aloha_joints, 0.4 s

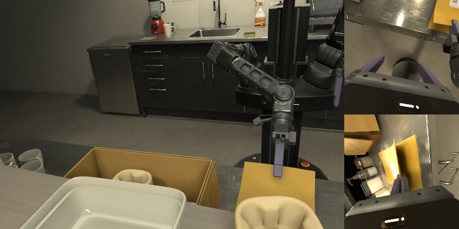R joints 7 66 44 83 60 -54 -3, 748 15 869, 76 0 -65, -65 0 -76, 2. L joints -26 25 -28 79 -9 79 2, 548 231 1030, 0 0 -100, 0 -100 0, 110. Torso joints 504. Camera 1474 30 1433, -81 -38 -43, -37 92 -11
[-0.457, 0.434, -0.485, 1.373, -0.156, 1.384, 0.040, 1.00, 0.120, 1.159, 0.769, 1.442, 1.043, -0.936, -0.058, 0.02, 0.504]

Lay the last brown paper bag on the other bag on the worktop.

[-0.457, 0.434, -0.485, 1.374, -0.156, 1.385, 0.040, 1.00, 0.109, 1.180, 0.782, 1.378, 1.161, -0.939, -0.171, 0.00, 0.504]
